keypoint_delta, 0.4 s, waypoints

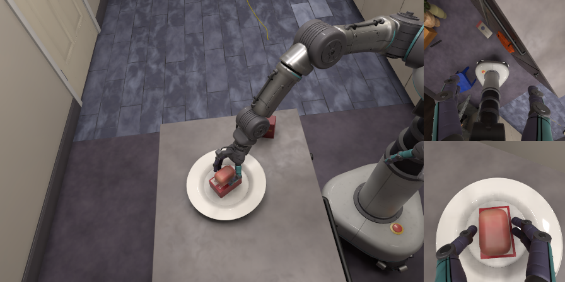R -49 720 396, -46 82 -34, -59 0 80, 44, tips 0 -28 96, 8 27 97, -8 27 97. L 326 564 289, 0 100 0, -75 0 67, 83, tips 0 50 96, 8 -49 97, -8 -49 97. Camera 1524, -9 81 58, 99 11 0

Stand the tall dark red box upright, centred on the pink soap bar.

R525465514495502503498502518t500496500i500504500m500504500 L500500500
